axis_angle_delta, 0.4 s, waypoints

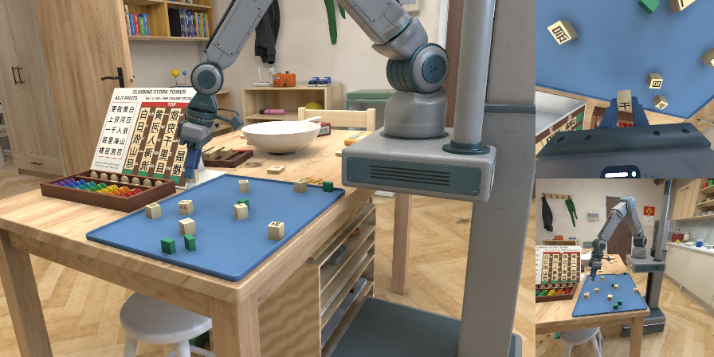R 493 360 86, 25 11 -96, -40 91 0, 23. Base. Camera -159 1058 334, 51 -81 -28, -85 -52 -5

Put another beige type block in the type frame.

position: 1.6 -15.3 0.0; rotation: -0.03 0.01 1.00 27.0; gripper: 1.3
base: 0.0 0.0 0.0
